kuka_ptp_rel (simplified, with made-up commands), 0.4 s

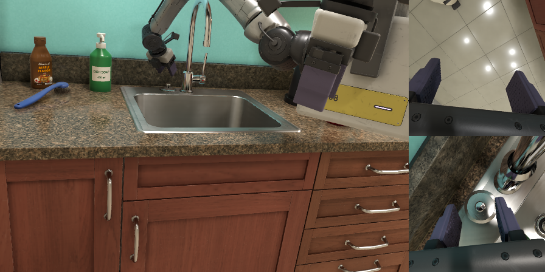R joints 18 128 -109 88 116 -48 -54, -176 -773 1051, -65 -2 -76, -3 100 0, 50. L joints 109 18 -88 84 -72 91 -16, 538 8 1235, 3 -14 -99, -99 -10 -2, 94. Torso joints 371. Base. Camera 1067 137 1342, -82 -46 -34, -52 85 10

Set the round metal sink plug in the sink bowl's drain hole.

R: PTP_REL {A1 -0.12, A2 -0.45, A3 -1.51, A4 1.30, A5 -2.95, A6 3.93, A7 0.43}
R: GRIP(37.9)
